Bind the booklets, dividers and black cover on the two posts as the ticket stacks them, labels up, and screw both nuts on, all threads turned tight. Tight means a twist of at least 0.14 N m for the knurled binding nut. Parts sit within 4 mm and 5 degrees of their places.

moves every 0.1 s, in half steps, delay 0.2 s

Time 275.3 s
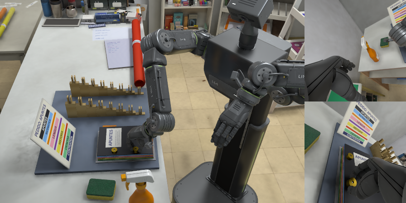C541 R487729443499600500412499547014t511525604i520552605m505551605r491536547l482535543e506648498 L556668407500600500575500566081t513510603i518411604m503410605r489410602l476412586e650626419

R500498502500450498500t500499500i500501500e490478523
R500498504502420498500t500499500i500502500m500502500
R502500504502390498500t500499500i500503500m500502500e440494573
R502498506500370498500t500497500i500504500m500504500e409522605
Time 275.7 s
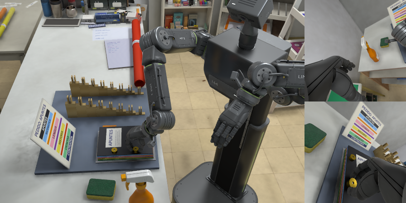C541 R486729443500600500403500526018t511522604i520554605m505553605r492535547l482535543e504645501 L556668407500600500575500566081t513510603i518411604m503410605r489410602l476412586e650626419

R502498504498358500500e395546626
R500496504498352500500t501498500i500503500m500504500r500500501l500500501
R502498504498350500500t501500500r500498502e424554624
R502498504498352500500t501500500r500499505l500498504
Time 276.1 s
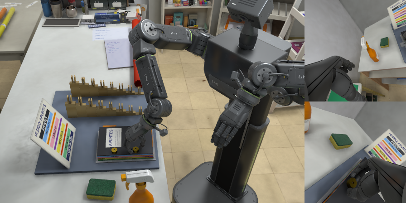C541 R486729443501600501411501454025t511520604i520558605m505557605r492535548l482535543e490648519 L556668407500600500575500566081t513510603i518411604m503410605r489410602l476412586e650626419

R502498504496360500500m500501500l500499503
R500496502496372500500r500500503
R498496500494380500500m501501500r500500502l500500501e472564546
R498496498494382500500r500500502l500500501e471604536
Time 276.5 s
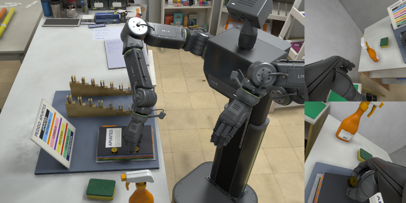C541 R487729444500600503470503405026t512520604i520559605m505558605r492534552l482534547e483654533 L556668408500600500575500566081t513510603i518411604m503410605r489410602l476412586e650626419

R496498500496380498500l500500501
R498498502496378498500r500500502l500500501
R500496502496378496500l500500501
R504496502494394496500
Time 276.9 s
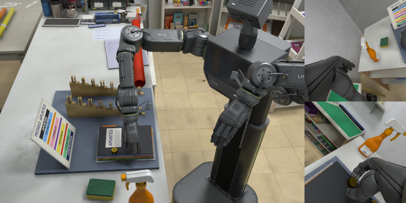C541 R486729443499600503533503406026t512520604i520559605m506559605r492534554l481534548e479670536 L556668407500600500575500566081t513510603i518411604m503410605r489410602l476412586e650626419

R506496502494420496500i500499500m500499500l501499502
R504498502496458498500t501504500i500495500m500496500
R504498502498494500500
R500500502500538502500t500504500i500495500m500495500e492486523
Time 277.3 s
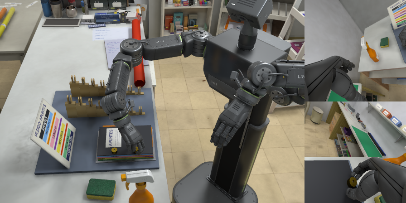C541 R487729443500600500573500432024t512520604i520557605m506558605r492534555l482533550e480678530 L556668407500600500575500566081t513510603i518411604m503410605r489410602l476412586e650626419

R500500504500574502500i500499500m500499500
R500500504500602502500t501507499i499496499m499497499r500500499l500500499e490446547
R500500504500616500500t502517495i498491497m499492497r500500498l500500498
R502498504498622500500t503525489i498485495m499487494r500500497l501500498
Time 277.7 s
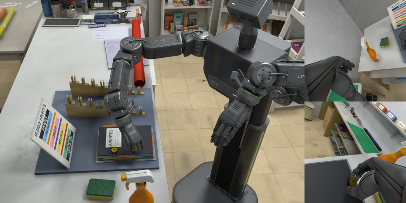C541 R486729443499600501549502413017t513525604i520555606m505555605r492534555l482533550e479674535 L556668407500600500575500566081t513510603i518411604m503410605r489410602l476412586e650626419

R504498504496622498500i498485494l501500498e508434505
R504498502496622500500t502523490i497484494m500487494r500500498l501500498
R502498500496630500500t502521492i497485495m500488495r500500498l500500498
R502498500496640502500t502519493i497487496m500489496r500500498l500500498
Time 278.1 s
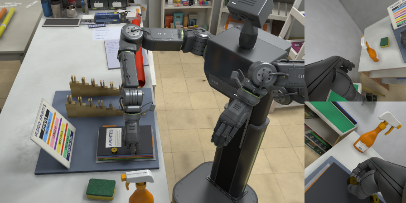C541 R487729443500600502485502401013t513528603i521554605m504553604r492533553l483533547e480663537 L556668407500600500575500566081t513510603i518411604m503410605r489410602l476412586e650626419

R500498500496648502500t502517494i498488497m500491497r500500498l500500498e527486414
R500498500496650502500t501513496i498491498m501493498r500500498e545466391
R500498502498650502500t501509497i498493498m501496498r500500498l500501498e569440373
R500500502500650504500t501507498i499495498m501498499r500501498e591428363
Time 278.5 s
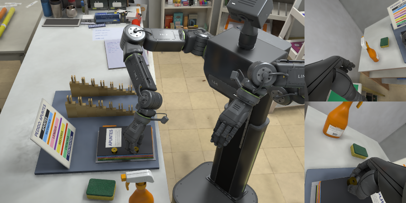C541 R487729443501600501420502440013t512526604i521553606m505552605r492533550l482533545e483660526 L556668408500600500575500566081t513510603i518411604m503410605r489410602l476412586e650626419

R500498504502644504500t501505499i499496499m500499500e605432368
R500498504502632504500t501505499i499497499r500501500l500501500e604454382
R500496504502604502500t502510497i499496499m500498499r499501500e584476411
R500496504500572502500t502508498i499497499m500498499r500501500l500501500e561488439
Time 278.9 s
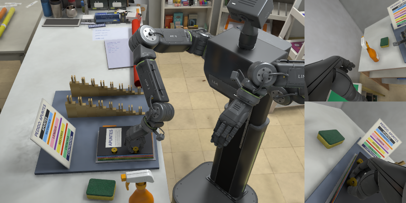C541 R487729443501600500401501515015t512524604i520552605m505552605r492534548l482534544e498649506 L556668407500600500575500566081t513510603i518411604m503410605r489410602l476412586e650626419

R500496504500532502500t501503500i500499500m500499500l500500499
R500496504500498502500t500499500i500501500m500501500r500499500l500499500
R500498504500456500500t500499500m500502500r500499500e497478518
R500498504500420500500t500499500i500502500m500503500e474476542
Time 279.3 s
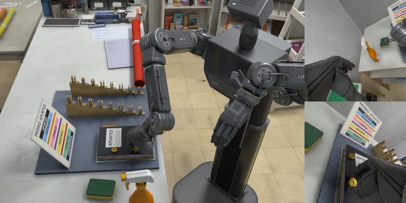C541 R487729443500600500409500541017t511523605i521553605m505553605r492535548l482534543e505647499 L556668407500600500575500566081t513510603i518411604m503410605r489410602l476412586e650626419

R502500504500388498500t500498500i500503500m500503500e437496577
R504498504500368498500t500497500i500504500m500504500e407524607
R504498504500356498500t500497499e398546624
R502496504498350500500t500499499i500503500r500500501l501500501
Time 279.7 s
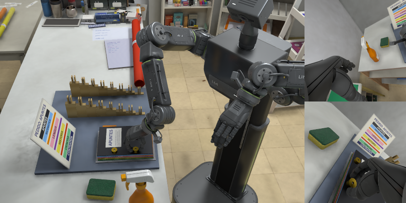C541 R487729443501600501400501491023t512520605i520556605m505556605r492534548l482534544e498645509 L556668407500600500575500566081t513510603i518411604m503410605r489410602l476412586e650626419

R502496502496350500500m500501500r500500503l500500502e426554622
R502498502496350500500t501501500i500502500l500500503
R502498504496360500500r500500503
R500496502496372502500l500500502
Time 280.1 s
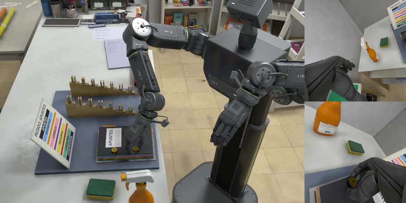C541 R487729443501600502438503421026t512519604i520559605m505558605r492534551l482533546e485652528 L556668408500600500575500566081t513510603i518411604m503410605r489410602l476412586e650626419

R498496500494380502500m500501501r500500502e472568544
R498496498494382500500e471608536
R496496500494380498500r500500501l501500501
R498496502494376498500r500500501l501499502
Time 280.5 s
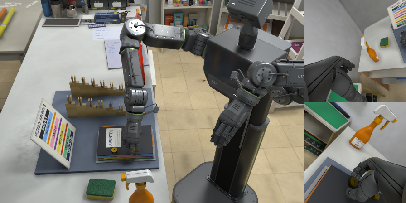C541 R487729443499600503502503400026t512520604i520559605m505559605r492534553l482533547e480661536 L556668407500600500575500566081t513510603i518411604m503410605r489410602l476412586e650626419

R500496504494376496500r500500502
R504496502494396496500
R506498502496424498500i499498500m500498500l500500501
R504498502498462500500t500504501i499495500m500495500
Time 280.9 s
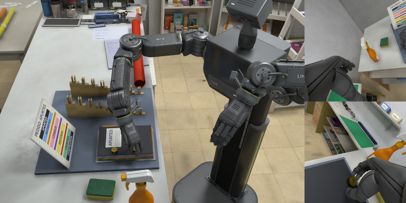C541 R486729443500600501562501422027t512520604i520559605m505559605r492534555l482532549e480676532 L556668408500600500575500566081t513510603i518411604m503410605r489410602l476412586e650626419

R504498502498498500500m500495500
R500498502500542500500t500504500i500496500m500496500e492484525
R500498504500578500500t500503499m500498499
R500500504500604502500t501513496i499494498m500493497r500500499l500500499e492438550
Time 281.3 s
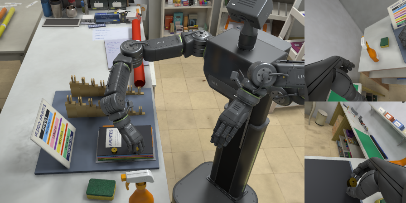C541 R487729443500600500569500428018t513523605i520555605m505554606r492534555l482533550e480678531 L556668407500600500575500566081t513510603i518411604m503410605r489410602l476412586e650626419

R502500504500616502500t502522492i498489496m500489495r500500497l500500498
R502498504498620500500t503527489i498485495m499486494l501500498
R504498504496620498500l501500498e508438501
R504498502496620500500t503524489r500500498l501500498
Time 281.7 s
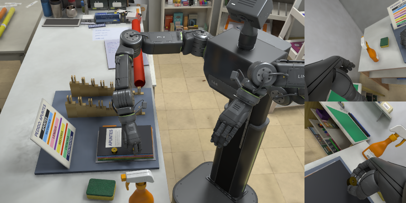C541 R486729443499600502516502401013t512527604i520554605m505552605r492534553l482533548e479667537 L556668407500600500575500566081t513510603i518411604m503410605r489410602l476412586e650626419

R504498502496628500500t503521492i498488496m501489496r500500498l500500498
R502498500496638502500t503516494i498490496m501491496r500500498l500500498
R502498500496646502500t503512496i498492497m501493497r500500498l500500498e525490416
R502498500498648504500t503508498i499494499m500495498r500500498e543470391
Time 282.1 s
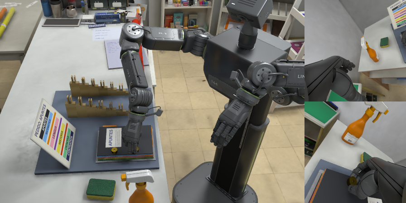C541 R487729443501600502450502413013t511527604i520554605m505553605r492534551l483533546e481661533 L556668407500600500575500566081t513510603i518411604m503410605r489410602l476412586e650626419

R502498500500650504500t503507498i499495499m500496499r500500498l500501498e569442371
R500498502502650504500r499501498e592430361
R500498502502644504500t503507498i499496499m500497499e605434366
R500498504502632504500t504508498l500501499e604454384
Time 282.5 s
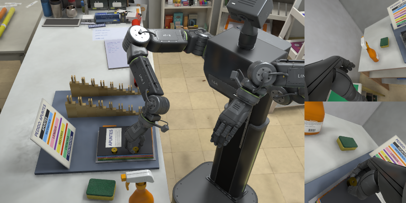C541 R487729443502600500403502477014t511526604i521553605m505552605r492534548l482533544e489654516 L556668407500600500575500566081t513510603i518411604m503410605r489410602l476412586e650626419

R500496504500604504500t504511497i498496499m500495498r500501499e583474413
R500496504498574504500t505513497i498495499e561488439
R500496502498544502500t506513496r500501499l500501500
Rt507512497r500501500
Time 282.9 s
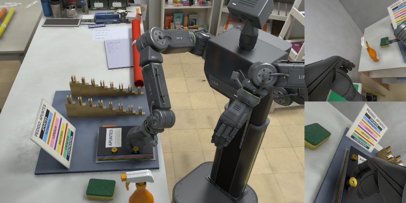C541 R487729443500600500408500538014t510525604i520552605m505552605r492535547l482534543e503648500 L556668407500600500575500566081t513510603i518411604m503410605r489410602l476412586e650626419

Rt507510498i499497499m500497499
Rt507508498m500498499
Rt507506499i500498499m500499500
Rt506504499i500498499r500500501l500499501
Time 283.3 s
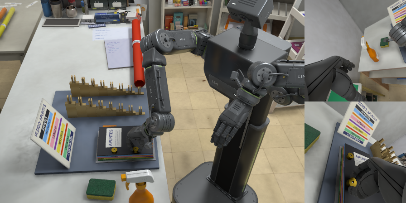C541 R487729443500600500412500547014t510525604i519553605m505552605r492536547l482535543e506648498 L556668407500600500575500566081t513510603i518411604m503410605r489410602l476412586e650626419

R498498502500498500500t504503499i500499499m500500499
R498498502500488500500t501502500i500499500m500499500l501500500
R500498502500474500500t499500500i499500500m500500499r500500499l500501499
R500498502500446498500t499500500i500501500m500501500e490476525
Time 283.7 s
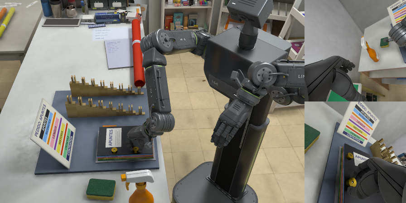C541 R487729443499600500411500546016t511524604i520553605m505552605r492536548l482534544e506648498 L556668407500600500575500566081t513510603i518411604m503410605r489410602l476412586e650626419

R500500504500418498500t500499500i500502500m500502500e472476546
R502500504500390498500t500498499i500503500m500503500e437496577
R502498504500370500500t500496499i500505500m500505500e411520603
R502498504498360500500t500497500e402542620
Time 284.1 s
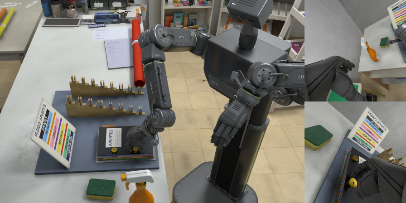C541 R486729443500600500400500510020t510522604i520555605m505554605r492536547l481535543e501644505 L556668407500600500575500566081t513510603i518411604m503410605r489410602l476412586e650626419

R502496504498354500500t501498500r500500501l500500501e411546625
R502496504498352500500r500499503l501498504e424556622
R502498504498354500500t502500500m500501500
R500498504496362500500l500499502
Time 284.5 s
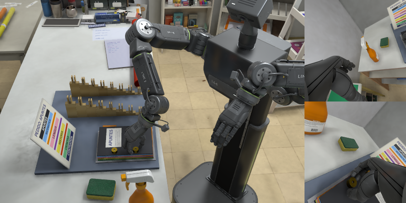C541 R487729443501600502423502437027t511519604i520559605m505558605r492535548l482535544e487650523 L556668407500600500575500566081t513510603i518411604m503410605r489410602l476412586e650626419

R500498502496372500500r500498503l500499502
R498496500494380500500m500501501e476552544
R498494498494382500500l501499502
R498496498494392500500r500500501
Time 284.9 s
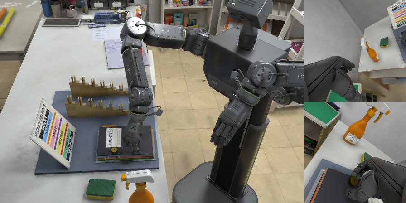C541 R487729444500600503485503401027t512519604i520559605m505558605r492533552l482533547e482656534 L556668408500600500575500566081t513510603i518411604m503410605r489410602l476412586e650626419

R498496500494414498500l500500501
R500496502494440498500r500501502l500500501
R502498502496466498500r500500501
R504498502r500500501l500500501
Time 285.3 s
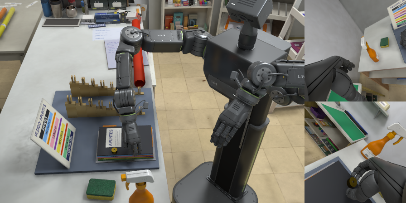C541 R486729443500600501534501406027t512519604i520559605m505559605r492533553l482532549e479668536 L556668407500600500575500566081t513510603i518411604m503410605r489410602l476412586e650626419

Rr500500501
Rt500504501i500497501m500495500
Ri500496501
Rt500504500i500495500m500495500
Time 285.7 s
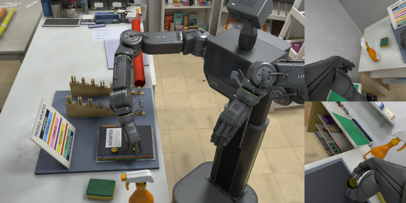C541 R487729443501600500541500409026t512520604i520559605m505558605r492533555l482532550e479670536 L556668407500600500575500566081t513510603i518411604m503410605r489410602l476412586e650626419

Rt500506500i500493500m500495500
Rt500506500i500493500m500494500
Rt500501499i500498499m500499499
Rt501510496i499494497m500495497
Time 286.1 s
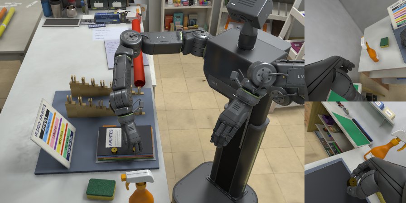C541 R487729443501600500541500409016t512524605i520553606m505553606r492533555l482532550e479670536 L556668407500600500575500566081t513510603i518411604m503410605r489410602l476412586e650626419

Rt503521492i498489496m500490495r500500498l501501498
Rt504529487i498485494m499486493
Rt504528488i498485494r500500497
R502498504500506502500i498484494l500500498
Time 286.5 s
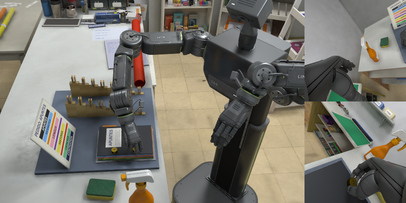C541 R487729443501600500541500409013t512526604i520553605m505552605r492533553l482533548e479670536 L556668407500600500575500566081t513510603i518411604m503410605r489410602l476412586e650626419

R500498502500520502500r500500498
R500498502500536500500m501487494r500500498l500500498
R498498502500546500500
R498498504500550500500t506527488r500500498l500501498e506454500
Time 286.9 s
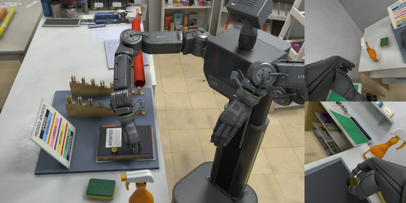C541 R486729443500600500533500406012t511526604i522552605m504551605r492533551l482533546e479669537 L556668407500600500575500566081t513510603i518411604m503410605r489410602l476412586e650626419

R498498504500552500500
R498498504500552500500
R498498504500552500500i495485494r500501499l500501498
R498498504500552500500e509472491
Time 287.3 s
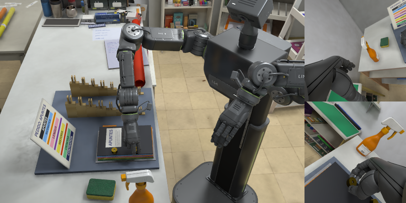C541 R486729443500600500506500400012t510527604i522551605m505552605r492533549l482534544e480661537 L556668407500600500575500566081t513510603i518411604m503410605r489410602l476412586e650626419

R500500504500554500500
R500500504500554500500t509527488r499501499
R498500504498554500500
R498498504498548500500
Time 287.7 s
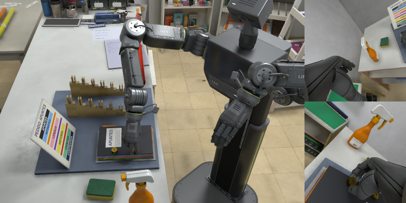C541 R486729443500600501477501403012t510527604i521552605m505552605r492534548l482535543e482657535 L556668407500600500575500566081t513510603i518411604m503410605r489410602l476412586e650626419

R498498504498534500500
R500498504500518500500
hold
hold
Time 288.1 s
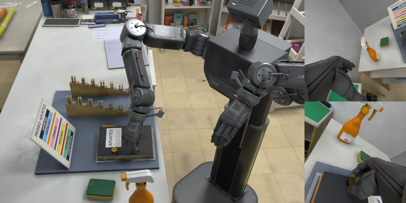C541 R486729443500600500457500410012t511526604i521552605m505551605r491535548l482535543e482657534 L556668407500600500575500566081t513510603i518411604m503410605r489410602l476412586e650626419

hold
Rt510528488i496483493r500501499
R500500504500506500500
R500500504500522500500
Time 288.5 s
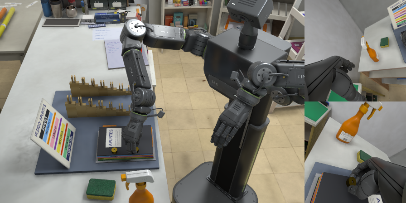C541 R486729443500600500457500410012t511526604i521552605m505551605r491535547l482535543e482657533 L556668407500600500575500566081t513510603i518411604m503410605r489410602l476412586e650626419

R500500504500538500500
R500500504500548500500
R500500504500546500500
R500500504500532500500
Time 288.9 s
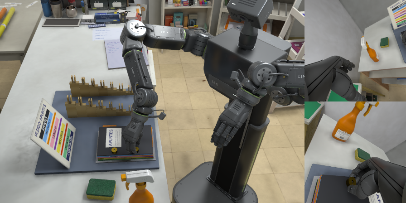C541 R486729443500600500443500418012t512526604i521552605m505551605r491536547l482535542e483657531 L556668407500600500575500566081t513510603i518411604m503410605r489410602l476412586e650626419

hold
hold
hold
hold
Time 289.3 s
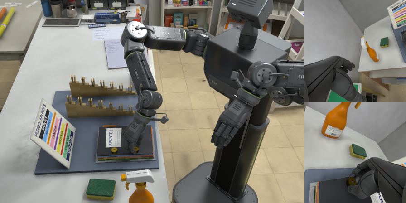C541 R486729443500600500433500426012t512526604i521552605m505551605r491536547l482535542e483657529 L556668407500600500575500566081t513510603i518411604m503410605r489410602l476412586e650626419

R500500504500518500500
R500500504500534500500t510528487i496482492m499488494r500501500
R500500504500546500500
R500500504500548500500e513498463
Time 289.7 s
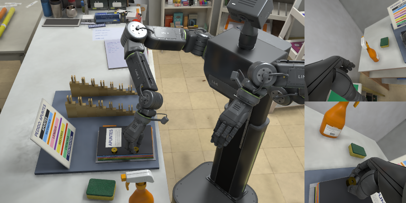C541 R486729443500600500427500431012t512526604i522552605m505550604r491536547l482535542e483657528 L556668407500600500575500566081t513510603i518411604m503410605r489410602l476412586e650626419

R502500502500536500500i493481491m500492496
R500500502500522500500
Rm501494497
Ri503483494m501497499
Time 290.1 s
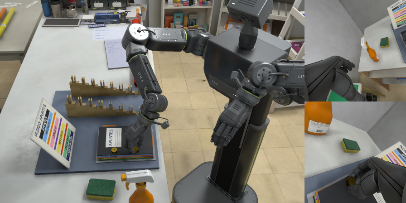C541 R486729444500600500414500448010t513527604i514553605m504546603r492536547l482535542e485657524 L556668407500600500575500566081t513510603i518411604m503410605r489410602l476412586e650626419

hold
Rt506527487m500499500
R504498496500498500500t504521491i500486495
R505498492500488500500t501507498i499495498m500501500
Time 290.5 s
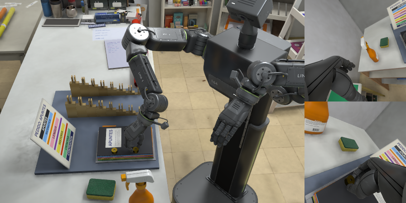C541 R486729445500600500413500450008t515528604i517554606m505544602r492536547l482535542e485657524 L556668408500600500575500566081t513510603i518411604m503410605r489410602l476412586e650626419

R505498490500472500500t500499500i499500500
R505498492500444500500t501498500i499501500m500502500
R506498495500416500500t501499500i499502500m500503501e484502549
R506498497500394500500t501499500i499502500m500505501
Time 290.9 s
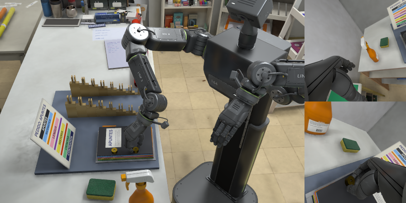C541 R486729444500600500420500440012t514525604i517555606m505544601r492536547l482535542e484657526 L556668408500600500575500566081t513510603i518411604m503410605r489410602l476412586e650626419

R506498498500388500500t500495500i500505500m501511502r500499501l500499501
R506496498498406500500t499495500i502506500m501514503r500500503e491500537
R506496497496430500500t498496500i503506499m501516503r500499504l500499503
Rm501513502
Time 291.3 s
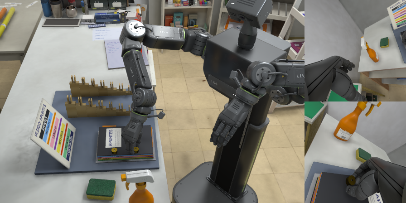C541 R486729444500600502464502407022t515521604i516560605m505552603r492536548l482534543e482657534 L556668408500600500575500566081t513510603i518411604m503410605r489410602l476412586e650626419

R502496498496480500500i503499500m500503501r500498504l501499505
R500498502498492500500i502496501m500498501r500499504
Rt499503500i501499500m500498500r500499504l501499504
Rt499504500i500495500m500495500l500500502
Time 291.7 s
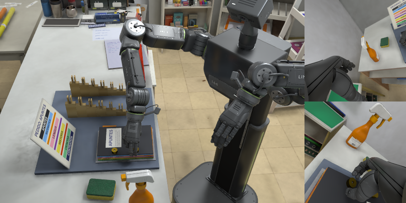C541 R487729443500600500481500402030t513519604i520561605m505562605r492534553l482533548e481657535 L556668407500600500575500566081t513510603i518411604m503410605r489410602l476412586e650626419

Ri500495500m500495500
Rt500503500m500495500
Rt500503500i500495500m500495500
Rt500503500i500495500m500495500
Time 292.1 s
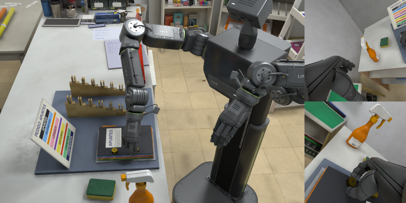C541 R486729443500600500481500402020t512523604i520556605m505556605r492534556l482533550e481657535 L556668407500600500575500566081t513510603i518411604m503410605r489410602l476412586e650626419

Rt500498500i500494500m500495500
Rt501500500i499498499m500499499
Rt501512497i499494498m500495498r500500499l500500499
Rt502523493i498489496m499490495r500500497l500500498
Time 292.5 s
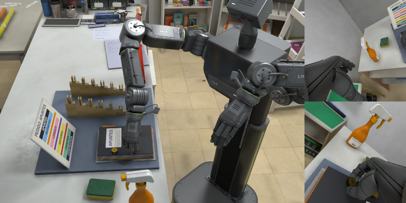C541 R486729443500600500481500402018t513523604i520553606m505553605r492534556l482533550e481657535 L556668407500600500575500566081t513510603i518411604m503410605r489410602l476412586e650626419

R502498504500502500500t503528488i498485494m499487493l501500498
R502500504500514500500i497485494l501500498
R502500504500526500500t504519493i497487496m500490496r500500498l501501498
R502498502500536500500t505517494m500492497r500500498
R500498502500542500500r500500498l500500498
